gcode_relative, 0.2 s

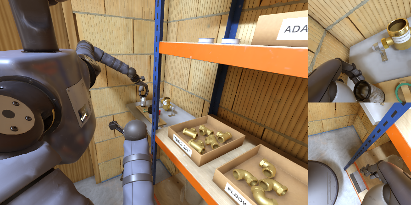R 259 1 902, -32 -21 -92, 55 75 -36, 96, tips 15 -12 123, 21 106 124, 4 106 125, -13 107 122, -28 104 102. L 350 654 968, 0 0 -100, -77 -64 0, 37, tips 15 -19 124, 23 -71 125, 6 -72 125, -10 -40 64, -21 -39 57. Base. Camera 271 -409 1374, 14 91 -40, 99 -14 3

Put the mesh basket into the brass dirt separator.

T2 G91 G1 X23.2 Y-7.9 Z30.6 A0.0 B0.0 C2.9 S22.3
T2 M100 (index) 0.7 1.0 -0.3
T2 M100 (ring) 0.1 -0.1 -2.5
T2 M100 (little) 0.8 -1.1 -1.4
